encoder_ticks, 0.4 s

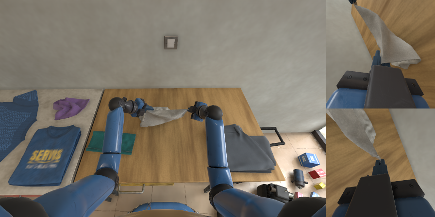R joints 0 9 105 16 -73 -78, 625 -161 984, 65 26 -72, 76 -29 58, 2. L joints 0 18 91 40 -80 -144, 630 74 984, 41 -63 -66, -36 55 -75, 6. Torso joints 737. Base. Head 0 52. Camera 106 0 1656, 62 0 -78, 0 -100 0
2053,2155,3238,2232,1221,1164,2,2046,2251,3079,2498,1140,414,6,737,0,0,2048,2047,2636

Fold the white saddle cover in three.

2053,2061,3278,2237,1271,1148,0,2041,2155,3141,2492,1179,414,3,737,0,0,2048,2046,2637
